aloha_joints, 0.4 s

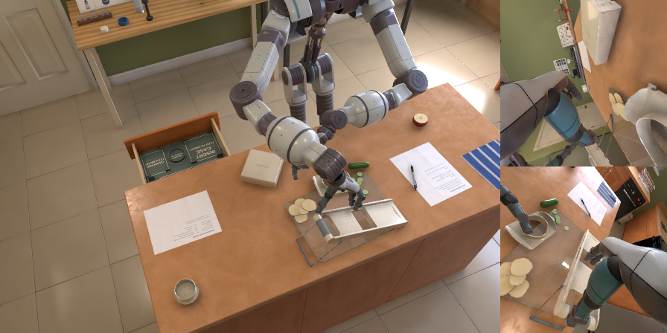R joints 88 49 -69 67 93 -80 -73, 815 -417 363, 17 -30 -94, 11 95 -28, 119, tips 21 -20 149, 30 127 154, 6 129 154. L joints 69 4 -82 96 16 -35 -32, 613 -415 312, 84 -38 -38, 41 91 0, 58, tips 21 -5 153, 21 -111 154, 8 -54 93. Torso joints 549. Base. Camera 1434 -999 1681, -56 23 -79, 43 90 -5
[1.202, 0.068, -1.425, 1.669, 0.277, -0.603, -0.557, 0.49, 0.021, -0.005, 0.153, 0.021, -0.111, 0.154, 0.008, -0.054, 0.093, 1.538, 0.855, -1.197, 1.176, 1.631, -1.399, -1.279, 1.00, 0.021, -0.020, 0.149, 0.030, 0.127, 0.154, 0.006, 0.129, 0.154, 0.549, 0.000, 0.000, 0.000]

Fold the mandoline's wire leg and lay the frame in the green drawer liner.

[1.202, 0.067, -1.426, 1.669, 0.277, -0.604, -0.558, 0.49, 0.022, -0.005, 0.153, 0.021, -0.112, 0.154, 0.008, -0.054, 0.093, 1.553, 0.742, -1.209, 1.020, 1.577, -1.388, -1.412, 1.00, 0.021, -0.013, 0.152, 0.030, 0.127, 0.155, 0.006, 0.127, 0.155, 0.549, 0.000, 0.000, 0.000]
